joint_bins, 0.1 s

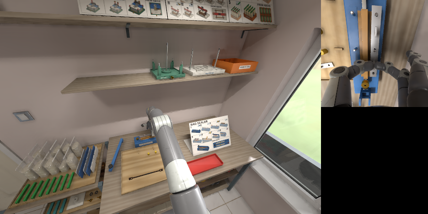R joints -1 65 -5 54 -12 70 -24, 801 -13 76, 4 2 -100, 100 -1 4, 0, tips 0 -13 157, 30 95 177, 0 9 159, -30 96 176. Torso joints 795. Base. Camera 26 131 886, 81 -25 -53, -29 -96 0

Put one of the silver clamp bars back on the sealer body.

128 128 128 128 128 128 128 0 128 128 128 128 128 128 128 128 128 128 128 128 128 128 128 128
